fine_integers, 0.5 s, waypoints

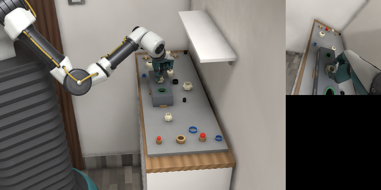R 527 -331 96, 0 0 -100, 85 52 0, 10, tips 16 30 124, 16 65 125, 6 44 67, -10 40 60, -21 40 54. Base. Camera -230 -1314 796, 47 70 -54, 82 -58 -3
52736,-33062,9572,15394,27370,66,952,1562,2967,12380,1563,6486,12535,635,4351,6735,-953,3980,5984,-2085,3952,5421,0,0,0

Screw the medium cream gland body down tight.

52725,-33040,9525,24951,19137,52,0,1610,3953,12140,1685,5504,12295,639,4454,6335,-951,4077,5737,-2095,4052,5182,23,4,1
